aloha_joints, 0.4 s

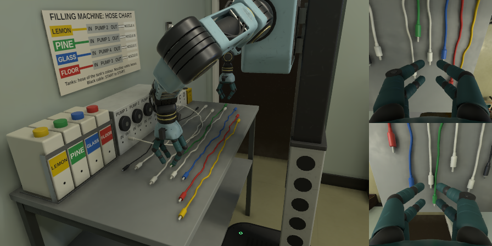R joints 48 95 -86 108 84 -51 12, 317 -461 80, 2 5 -100, 100 3 2, 21, tips 19 -19 131, 19 19 131, -19 19 131, -19 -19 131. L joints 47 82 -87 130 60 -62 56, 294 286 81, 0 -5 -100, -100 -3 0, 21, tips 18 19 131, 19 -19 131, -19 -19 131, -19 19 131. Torso joints 801. Base. Camera -72 954 501, 39 -84 -37, -91 -40 -5
[0.815, 1.431, -1.515, 2.266, 1.041, -1.087, 0.977, 0.19, 0.018, 0.019, 0.131, 0.019, -0.019, 0.131, -0.019, -0.019, 0.131, -0.019, 0.019, 0.131, 0.830, 1.660, -1.500, 1.880, 1.466, -0.884, 0.205, 0.19, 0.019, -0.019, 0.131, 0.019, 0.019, 0.131, -0.019, 0.019, 0.131, -0.019, -0.019, 0.131, 0.801, 0.000, 0.000, 0.000]

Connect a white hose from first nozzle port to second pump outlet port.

[0.790, 1.348, -1.530, 2.229, 0.981, -1.089, 1.037, 0.19, 0.019, 0.020, 0.131, 0.019, -0.019, 0.131, -0.019, -0.019, 0.131, -0.019, 0.020, 0.132, 0.777, 1.653, -1.556, 1.944, 1.306, -0.685, 0.351, 0.19, 0.019, -0.019, 0.131, 0.019, 0.019, 0.131, -0.019, 0.019, 0.131, -0.019, -0.018, 0.131, 0.801, 0.000, 0.000, 0.000]
